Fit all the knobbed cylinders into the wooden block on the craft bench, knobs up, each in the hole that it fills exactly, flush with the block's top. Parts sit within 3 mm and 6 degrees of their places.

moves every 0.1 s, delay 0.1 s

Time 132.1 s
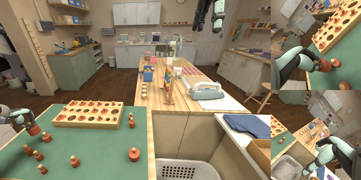C530 R536500320501600500513500599081t513490603i518589604m503590605e585488253 L381594345500600499497499400002t513468604i520455605m506452606e370576255 E507520

L539491537e517498543
L538492536e521503543
L536495533
L531498529
L525502523
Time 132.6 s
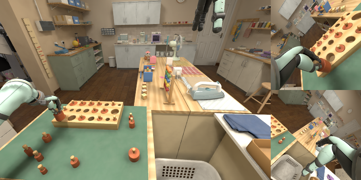C530 R536500319501600500513500599081t513490603i518589604m503590605e585487252 L401592366500600499497499400002t513468604i520455605m506452606e380575275 E507520

L519507516501500500500
L512510508
L506509503
L502505500
hold
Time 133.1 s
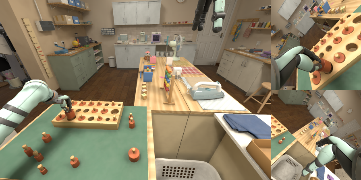C530 R536500319501600500513500599081t513490603i518589604m503590605e585487252 L405597369500600500497500400002t513468604i520455605m506452606e384578280 E507520

hold
hold
L500499499
L499501499
L500502498t499496499i500501500m499504498
L501503498
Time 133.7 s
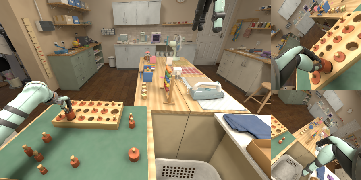C530 R536500319500600500513500599081t513490603i518589604m503590605e585487252 L405598369500600500497500400002t513468604i520455605m505452606e384579279 E507520

L502508499
L502515499t499497499m500504498
L502520498
L502521498
L502513499t500497499
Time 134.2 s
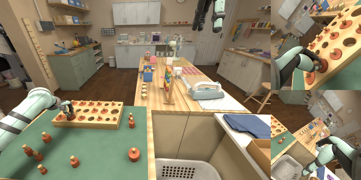C530 R536500319500600500513500599081t513490603i518589604m503590605e585487252 L405607369500600500497500400002t512468604i520455605m505452605e384583278 E507520

hold
hold
hold
Lt500498500i500501500m500502500
Lt499500500i500501500m500500501
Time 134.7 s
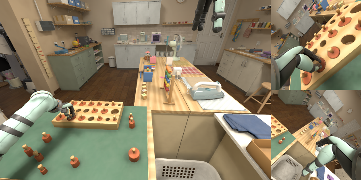C530 R536500319500600500513500599081t513490603i518589604m503590605e585487252 L405608369500600500497500400003t512469605i521455605m505452606e385584278 E507520

Lt500501500i500499500m500499500
L501498499500501500500t500501500i500498500m500498500
Lt500502500i500497500m500497500
L501496498t500503500i500497500m500497500
L500494498500501500500t500508499i500490499m500491499
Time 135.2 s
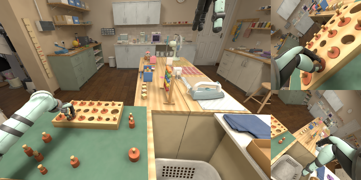C530 R536500319500600500513500599081t513490603i518589604m503590605e585487252 L405608369500600500496500400010t512472605i521451605m505448606e385584278 E507520

L500491499t500508500i500490500
L501482499
L500475497t501503500m500499500
L495476489
L490481480
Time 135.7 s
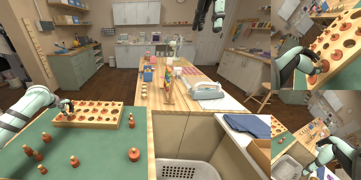C530 R536500319500600500513500599081t513490603i518589604m503590605e585487252 L404599367500600500495500400024t513479605i521442605m505442605e382579277 E507520

L482488468i499500500e481496474
L476494459500499500500e477497463
L474498455e477496457
L474500455e480496455
L475502456e484498456
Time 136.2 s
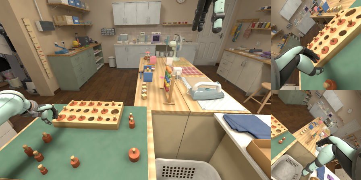C530 R536500320500600500512500599081t513490603i518589604m503590605e585488253 L390597345500600501496501400024t513479604i520442605m505442605e371577257 E507520

L476502457e489504458
L478502462499499500500e494508463
L481503467e497508468
L485505472e500509475
L488506478
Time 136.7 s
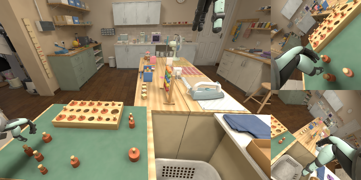C530 R536500320500600500512500599081t513490603i518589604m503590605e585488253 L381599328500600501497501400024t513479604i520442605m505442605e368581237 E507520

L492507486
L497507493
L500504497
hold
hold
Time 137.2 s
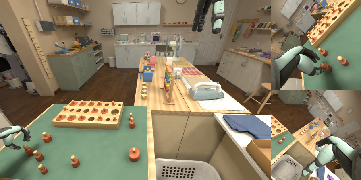C530 R536500320500600500513500599081t513490603i518589604m503590605e585488253 L378603325500600500497500400024t513479604i520442605m505442605e368584233 E507520

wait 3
L500499499
hold
L500498499
hold
hold
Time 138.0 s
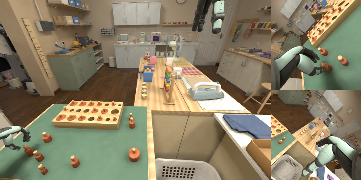C530 R536500320501600500513500599081t513490603i518589604m503590605e585488253 L378603325500600500497500400024t513479604i520442605m505442605e368584233 E507520

L500509499t500497500i500503500m500502500
L500519499t500495500i500505500m500504500
L500517499i500505500m500504500
L501510499t500496500i500505500m500504500
Lt500496500i500505500m500504500
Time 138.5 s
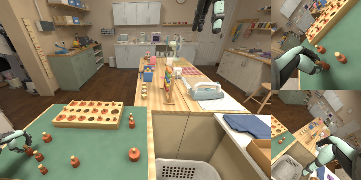C530 R536500320501600500513500599081t513490603i518589604m503590605e585488253 L378610325500600500497500400015t513474604i520448605m505447605e370588232 E507520

L501499498t500496500i500505500m500504500
Lt500496500i500506500m500504500
L501496499t500496500i500506500m500504500
L506486502t500499500i500500499m500504500
L513476506500501500500t500501500i500499499m500505500
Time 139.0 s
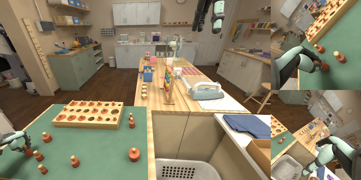C530 R536500320501600500513500599081t513490603i518589604m503590605e585488253 L379607325500600500497500400005t513471605i520454605m505453605e370587233 E507520

L527474513500503500500t500498499i500503499m500500499e495483522
L541477520500504500500t500493498i500505499m500500499e497483531
L548482524500504500500t500494498e499482536
L549487524500504500500e503485539
L549489524501505500500t501495499m500502499
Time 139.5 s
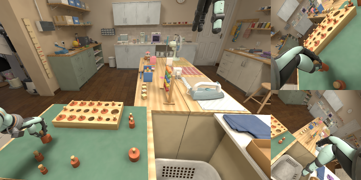C530 R536500320501600500513500599081t513490603i518589604m503590605e585488253 L402598337499600499490499401002t512469604i521456605m505452605e368577249 E507520

L550489525501505499500m500503499
L550488525501505499500
L550488524501505499500e522504546
L551489524501505499500e528508546
L551490525501505499500e532507545
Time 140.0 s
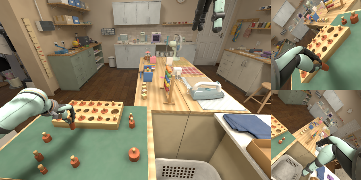C530 R536500320501600500513500599081t513490603i518589604m503590605e585488252 L426593350499600499482499402002t513469604i521456605m505453605e378575273 E507520

L550490525501505499500e535505543
L550492524501505499500e537505540
L546494522501505499500e537505534
L541499519501504500500
L532505514501503500500
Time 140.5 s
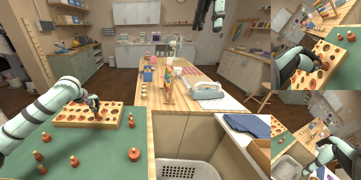C530 R536500319501600500513500599081t513490603i518589604m503590605e585487252 L452591364500600499473499404002t513469604i521456605m505453605e396576293 E507520

L523510510501502500500
L514512505
L506510501t502496499m500502499
L501505499t502497499m500501499
L500501499
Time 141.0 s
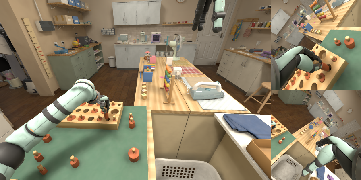C530 R536500319500600500513500599081t513490603i518589604m503590605e585487252 L457596366500600500472500404002t513469604i521456605m505453605e402579295 E507520

hold
hold
L502500499
L503502500
L502503499
L501504499
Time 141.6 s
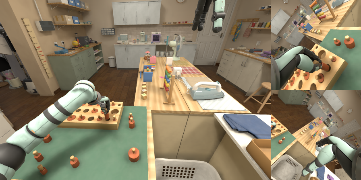C530 R536500319500600500513500599081t513490603i518589604m503590605e585487252 L458598366500600500472500404002t514469604i521456605m505453605e402580295 E507520

L501509498t501496499i499503499
L501515497
L500520497
L500521497
L500513498
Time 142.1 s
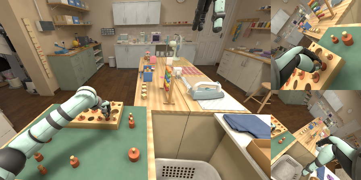C530 R536500319500600500513500599081t513490603i518589604m503590605e585487252 L458606366500600500472500404002t514469604i521456605m505453605e402585293 E507520

L500503499t501495499i498504499
hold
hold
Lt501496499i499503499
Lt500499500i500501500m500501500
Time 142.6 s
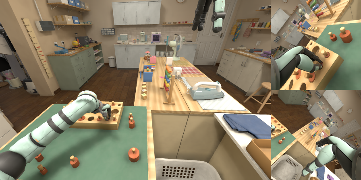C530 R536500319500600500513500599081t513490603i518589604m503590605e585487252 L458609366500600500472500404002t514469605i520456605m505453605e402586292 E507520

Lt500501500i500499500m500499500
L500498499500499500500t500501500i500498500m500498500
Lt500502500i500498500m500498500
L500497498t500503500i500497500m500497500
L500495498t500507500i500492500m500495500
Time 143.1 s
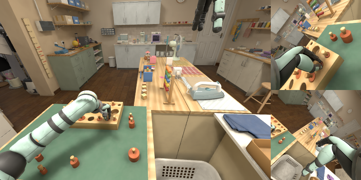C530 R536500319500600500513500599081t513490603i518589604m503590605e585487252 L458608366500600500473500404007t513471605i520454605m505450605e402586292 E507520

L500491499500499500500t500509500i500487500m500491500
L500482499t500506500i500490500m500494500
L502474497i500495500
L509476488500498500500
L518482478500497500500
